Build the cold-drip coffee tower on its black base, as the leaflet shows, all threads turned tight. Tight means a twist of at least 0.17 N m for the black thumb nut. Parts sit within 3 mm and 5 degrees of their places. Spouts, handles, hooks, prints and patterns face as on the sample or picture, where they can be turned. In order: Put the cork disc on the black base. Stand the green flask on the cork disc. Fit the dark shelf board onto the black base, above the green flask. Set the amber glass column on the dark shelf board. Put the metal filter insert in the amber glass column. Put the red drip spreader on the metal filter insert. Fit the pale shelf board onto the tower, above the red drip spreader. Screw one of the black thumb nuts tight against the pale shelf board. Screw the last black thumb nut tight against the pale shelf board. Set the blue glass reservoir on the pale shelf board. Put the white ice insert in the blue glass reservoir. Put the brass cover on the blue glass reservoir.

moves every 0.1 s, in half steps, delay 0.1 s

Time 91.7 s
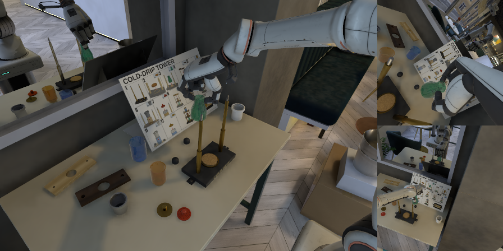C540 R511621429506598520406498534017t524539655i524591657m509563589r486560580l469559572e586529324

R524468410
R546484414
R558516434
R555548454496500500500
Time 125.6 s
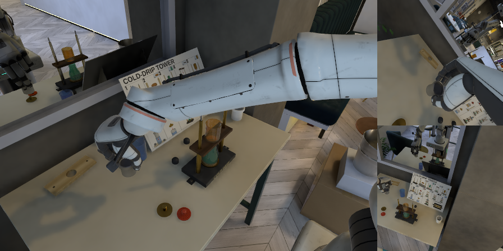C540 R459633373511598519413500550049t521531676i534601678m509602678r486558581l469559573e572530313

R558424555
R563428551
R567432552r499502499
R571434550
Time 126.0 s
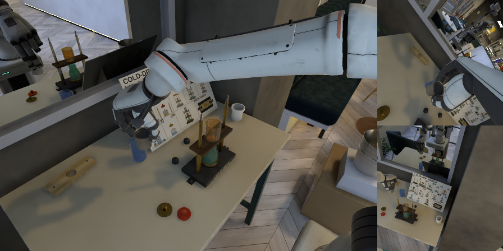C540 R471617385511598519413500550049t521531676i534601678m509602678r486560580l469560573e582528311

R575440548
R579446547500502498500
R588454546
R592464540
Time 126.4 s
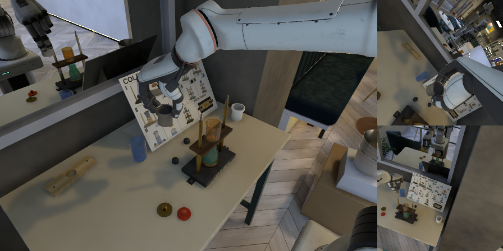C540 R487604396511598518413500550049t521531676i534601678m509602678r485561580l469560572e591527307

R599478535
R601494529
R596520521
R585540509
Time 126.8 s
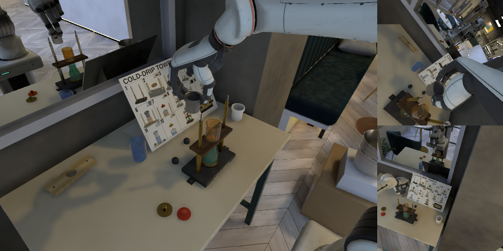C540 R508599403510598518413500550049t521531676i534601678m509602678r485561580l469560572e598527300

R562548501
R539542496
R519530496
R506512499
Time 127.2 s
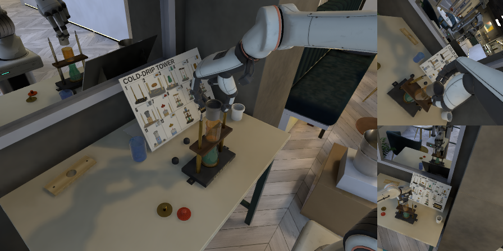C540 R522608404510598518414500550049t521531676i534601678m509602678r485561580l469560572e601527294

R500502500
hold
hold
hold
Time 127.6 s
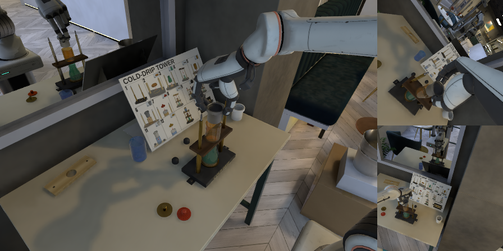C540 R523610404511598518414501550049t521531676i534601678m509602678r485561580l469560572e601527294

hold
hold
R500500498
hold
R500500500
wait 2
R502506498
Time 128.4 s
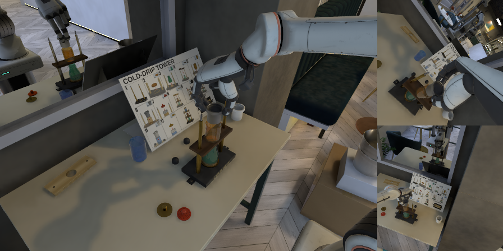C540 R522610404511598518414501550049t521531676i534601678m509602678r485561580l469560572e601527295

R502514498502500502500
R502522500
R502528500t502510498
R502532500
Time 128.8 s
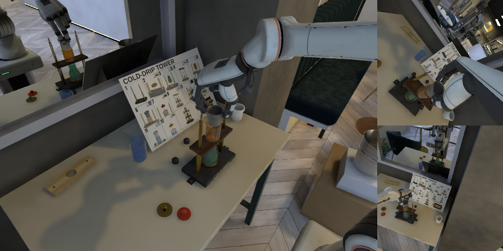C540 R523613404510598519414499550049t521531676i534601678m509602678r485561580l469560572e601527295

R500534498
R500530498
R500526498
R500516500
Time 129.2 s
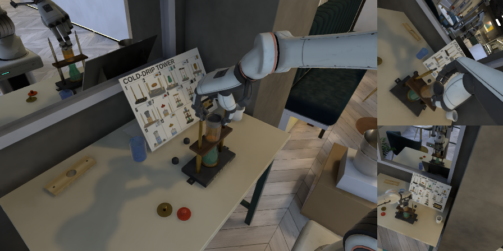C540 R523620404511598519414500550049t522531676i534601678m509602678r485561580l469560572e600527296

R500512498
hold
hold
R502498500
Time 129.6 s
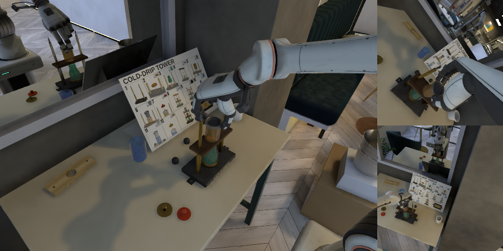C540 R522623404511598519414500550049t522531676i534601678m509602678r485561580l469560572e600527297

hold
Rt500508499i499497499m500496498
R500500500500498500500t500503500i500499500m500499500
R500500500500496500500t500499500i500501500m500501500
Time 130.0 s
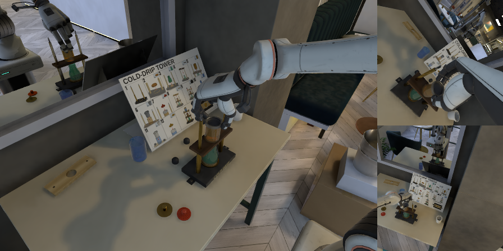C540 R523623404510598519414499550049t522531676i534601678m509602678r485561580l469560572e600527297

R500498500500496500500t500499500i500501500m500501500
Rt500498500i500502500m500502500
R502496500t500498500i500502500m500502500
R502492500t500495500i500505500m500505500r500499502l500499502
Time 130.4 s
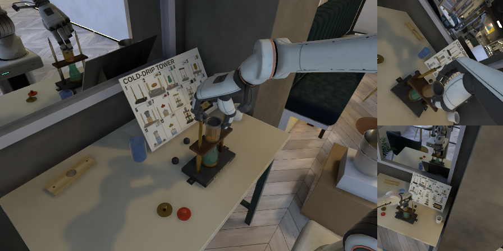C540 R522623404510598519412500548054t522529676i534603678m509604678r485561580l469560572e599527297

R502476498t500496500r500500505l500500504
R502460496500502500500t499504500i500496500m500496500r500496514l502496512
R515444488500508500500t499511500i500489500m500488500l502496510
R529440475498514502500t500512500i500488500m500487500
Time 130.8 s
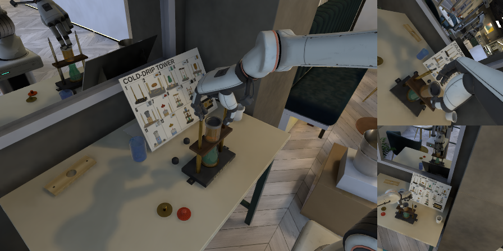C540 R523617403510598519413499550054t521528676i534604678m509604678r486557590l470556581e600527295

R546460451497522506500t500511500i500488500m500487500
R552490429497530506500t500509500i500488500m500488500
R543516418498534504500t500509500i500494500m500494499
R527530420496532504500t500503500i499495500m500496499
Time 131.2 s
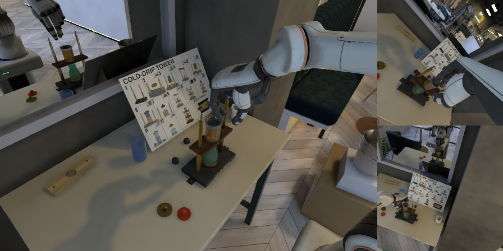C540 R532611391509598516424496565023t521543677i534588678m509587678r485557594l470555585e610530281

R510528445496522504500t500503500
R503514474498512500500t500501500
R498504496t500505499i500497499m499497500r500501497l500501498
Rt499500500i501500500m500501501r500501500l501500500
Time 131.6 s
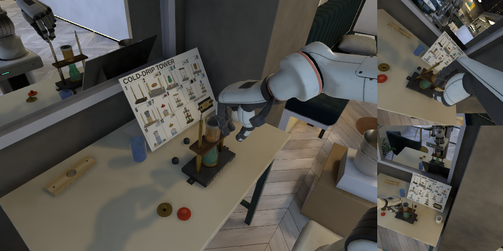C540 R535615382509599514434495575017t522546677i533584678m509585677r485557594l470555584e620535273

Rt500501500i500501500m500501500l500500501
Rm500501500
R500502500
R489512495498506502500
R477524487498514504500
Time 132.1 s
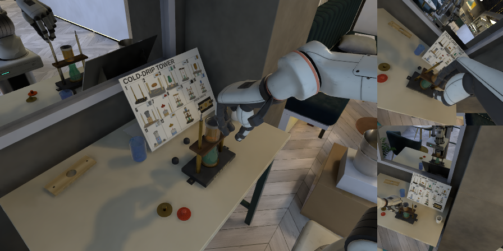C540 R535615382510599513434496575016t521548676i533585678m509585678r486557594l469556585e620535274

R466536478498520504500
R459544471498524504500
R455548467497526506500
R454550463497528506500
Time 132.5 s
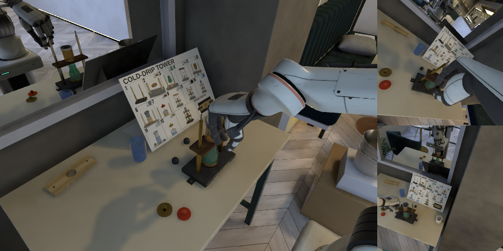C540 R528623377509599510446497584015t521548676i533585678m509585678r486558594l469556585e621533282

R452554459497530506500
R449558454497534508500
R447562448495536508500
R449564448495536508500
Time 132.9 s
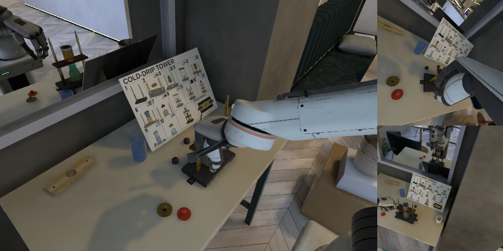C540 R517635368507600507467496594015t522548676i533585678m509585678r486558594l469556585e614529295

R451568450495536508500
R456568457495534508500
R466566462495532508500
R477552473495524508500
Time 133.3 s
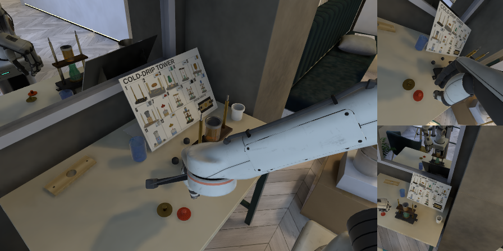C540 R506650357503600504495497600015t522548676i533585678m509585678r486558594l469556585e593526304

R486538482495516506500
R495522493498508502500
R500510498
hold
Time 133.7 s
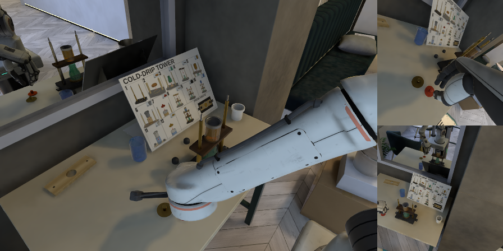C540 R502659352501600502509498600015t522548676i533585678m509585678r486558594l469556585e581528305

R502498502498500502500
R502498502
hold
R502502500
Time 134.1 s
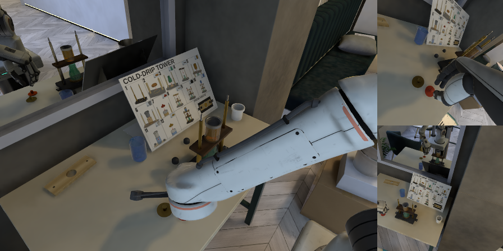C540 R502659352500600501509499600015t522548676i533585678m509585678r486558594l469556585e581528305

R502512500
R502524502502500500500
R500532504
R500534502
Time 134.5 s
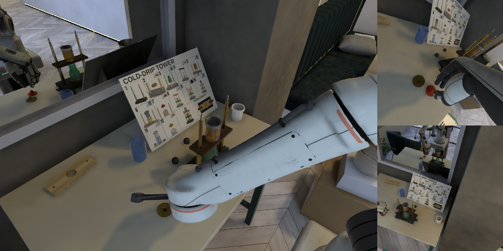C540 R502662353500600502509498600015t522548676i533585678m509585678r486558594l469556585e579528306

R502528502
R502520500t500502500i500497500m500497500
R502512500t500504500i500495500m500495500
Rt500504500i500495500m500495500
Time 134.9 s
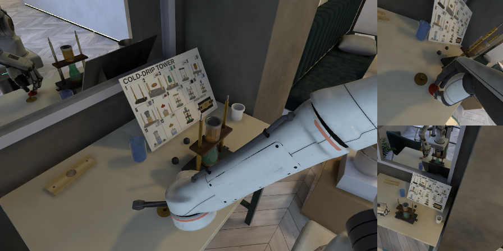C540 R502668353500600502509498600014t522548676i533584678m509584678r486558594l469556585e574529307

Rt500504500i500495500m500495500
Rt500499500i500500499m500495500
Ri500500499m500495500
Rt500503499i500497499m500500499
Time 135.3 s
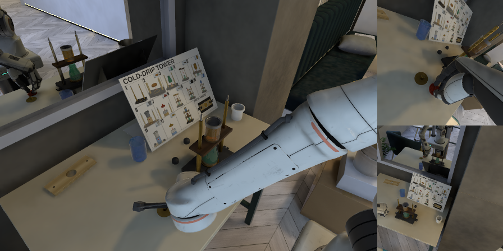C540 R502669353500600502509498600007t521551677i534580678m509577678r486558594l469556585e573529307

Rt501508498i499494499m500500498r500500498l501500498
Rt501510498i499494499m500499499r500500496l501501496
Rt501508498r500500496
Ri499494498r500500496l501501496
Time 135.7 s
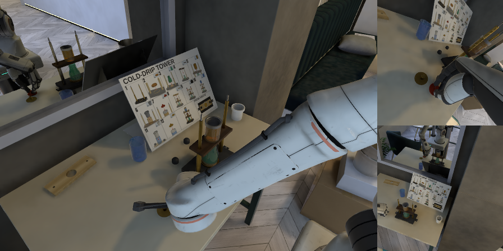C540 R502669353500600502509498600004t521552676i534580678m509575676r486557592l470556583e573529307

R502498500r500500496l501501497
R502484500r500501496l501501497
R502464500500498500500r500501496l500501497
R502436502500490500500
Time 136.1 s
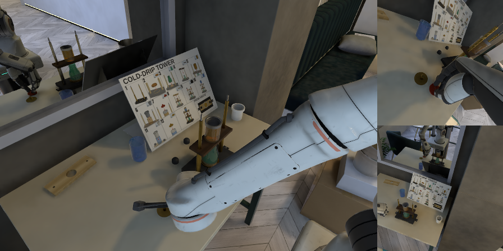C540 R502668353500600502509498600003t520553676i534580678m509574677r486558587l470557578e574529307

R504414504500480500500t503506499r500501496l500501497
R508402505500472500500
R511396509500468500500r500501497l500501497
R517396514498466500500t503506498r500502497
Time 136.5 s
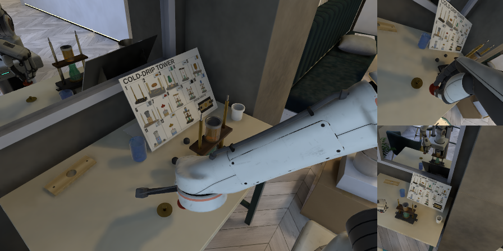C540 R502651353500600502495498600003t520553677i534580678m509574677r486559582l469559574e592527304

R520400516498464500500
R522406520500462500500
R523408525502462500500
R527418531500464500500
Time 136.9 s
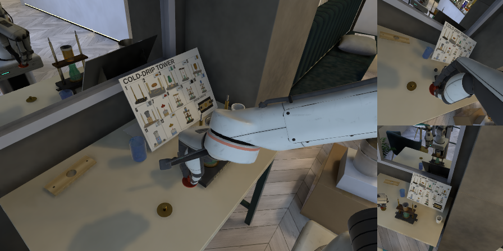C540 R506629357499600501468499595003t520553676i534580678m509574677r486560580l469559573e614529297

R526424535500466500500
R528432537500468500500
R528440539500470500500
R529448543500470498500
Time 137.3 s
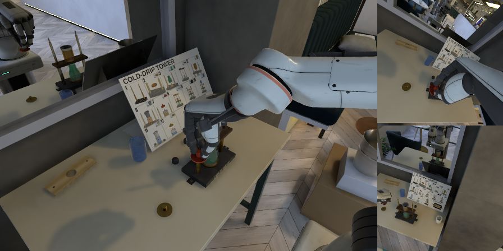C540 R512612364499600500444499583003t520553676i534580678m509574677r486560580l469559572e623532287

R527454549502470498500t504506499i498493498
R526460555502470500500
R526470561500472500500
R527476569500470500500
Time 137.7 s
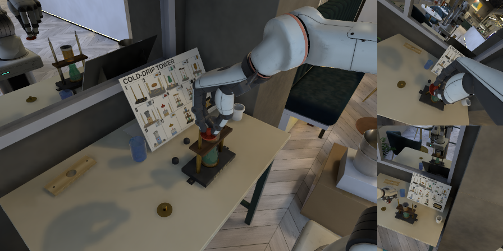C540 R517602374499600500427499568003t521552677i534580679m509574677r486560580l469559572e617532280

R524488575500470500500
R521504589500466500500
R514524594500464500500
R506548589500466500500
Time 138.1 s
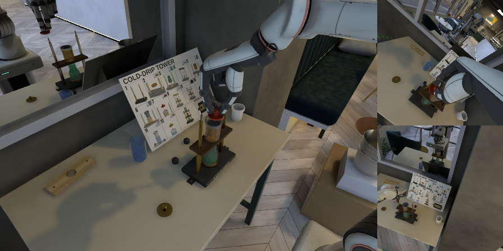C540 R522599391498600499413499549003t522552677i534580679m509574677r486560580l469559572e603528289

R500562570502470500500
R500560540502480500500
R500548516502488500500
R500528502502494500500
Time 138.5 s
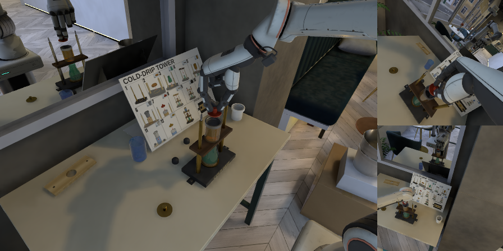C540 R523610406498600498404499529003t522552677i534580679m509574677r486560580l469559572e594527308

R500512498
R500502498
hold
hold
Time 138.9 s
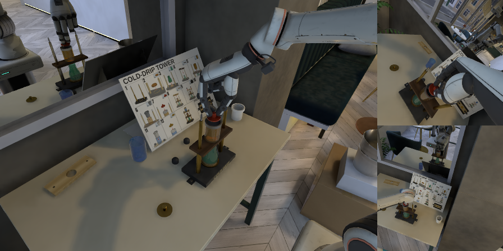C540 R523614407498600499403498526003t522552677i534580679m509574677r486560580l469559572e593527310

R500506496
R502512496500500502500
R502514496
R502514498500498502500
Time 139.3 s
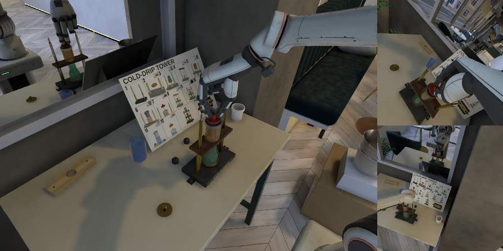C540 R523616406497600499404498526003t522552677i534580679m509574677r486560580l469559572e593527310

R502512500
R502510500
hold
hold
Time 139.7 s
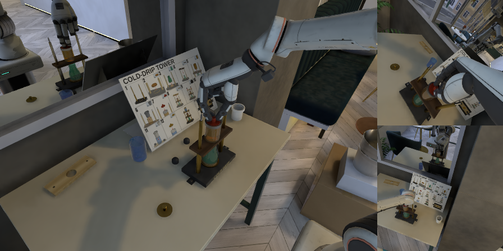C540 R523619406497600499403497525003t522552677i534580679m509574677r486560580l469559572e593527311

hold
R502498500500498500500t501503499i499496499
R502498500500496500500t500501500i500499500
Rt500499500i500501500m500501500
Rt500498500i500502500m500502500
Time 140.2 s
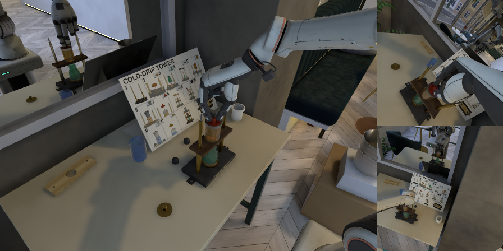C540 R523618406497600499403497524004t521552677i534580679m509574677r486560580l469559572e593527311

R500496498t500498500i500502500m500503500
R500494498t501497500i500503500m500504500
R500488498t500498500m500506501r500499502l501498503
R500480500t500500499i500501499m500505501r500499505l501497504
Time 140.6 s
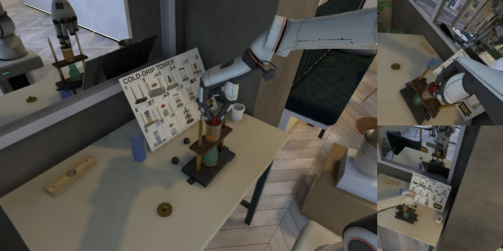C540 R523618406497600499403497524010t521549677i534583679m509578676r486560580l469559572e593527311

R502476500t500501500m500504501r500496507l501497508
R502476500r500498509
R502484498
R500494498r499501505l500500502
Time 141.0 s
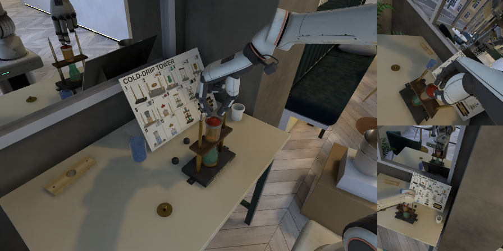C540 R523614406497600499403497524013t521549677i534584678m509583678r486557588l470556580e593527310

Rr500500503l500500503
Rr500500502
hold
Rt500493501i500509502m500496497
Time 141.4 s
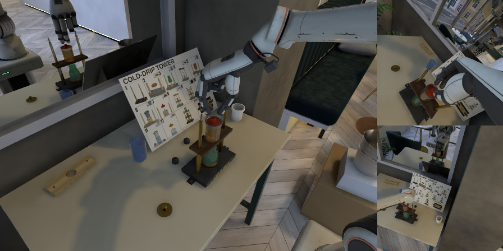C540 R523613406497600499403497524013t521549677i534584678m509583678r486557593l469556584e593527310

Rt499474504i498530505m498482479
Rt500453502i496548502m499476453
Rt501448497i492548496m501485440l501500501
Rt501463494i493532493m502500456
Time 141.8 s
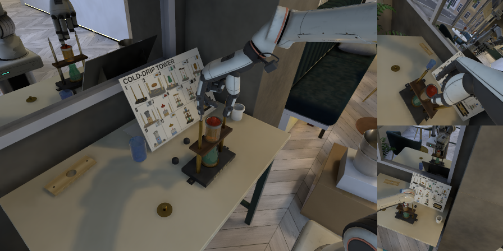C540 R523613406497600499403497524047t521521681i532617683m507563650r486557593l469556584e593527310

Ri492515496m501504479
Ri495505498
hold
hold
